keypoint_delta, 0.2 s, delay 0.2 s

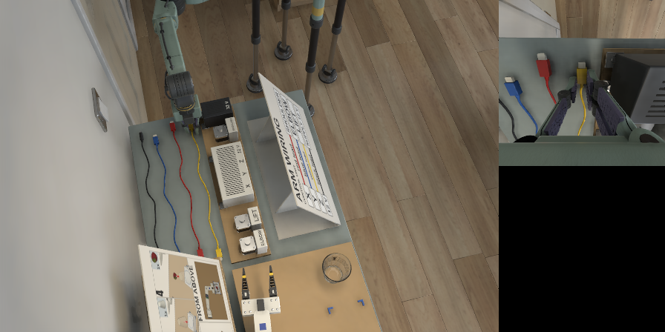R -226 1484 832, 0 100 0, 97 0 23, 15. Base. Camera 1504, -2 91 42, 100 2 0

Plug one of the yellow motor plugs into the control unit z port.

R494443539515500501486500496 B500500500
